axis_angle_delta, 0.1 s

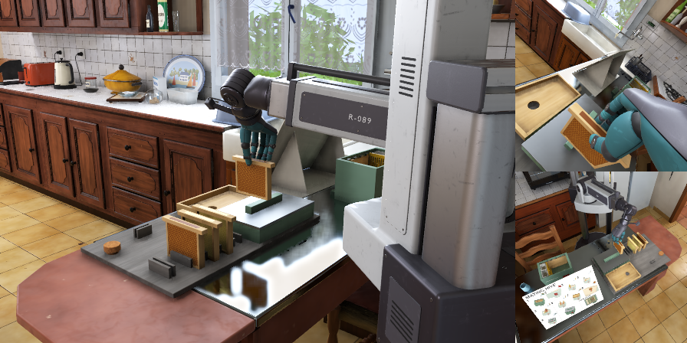R 516 307 210, 7 5 -100, 74 -67 1, 13, tips 16 33 122, 21 63 123, 5 60 123, -12 56 120, -28 58 108. Base. Camera -692 563 550, 93 -21 -29, -22 -98 0

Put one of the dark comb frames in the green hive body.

position: 2.9 -4.5 1.4; rotation: -0.21 -0.72 -0.66 0.8; gripper: 0.0; thumb: 0.1 2.0 -0.8; index: -0.1 -1.0 -0.3; middle: 0.0 -0.7 -0.3; ring: 0.0 -0.3 -0.1; little: 0.0 0.0 0.0
base: 0.0 0.0 0.0
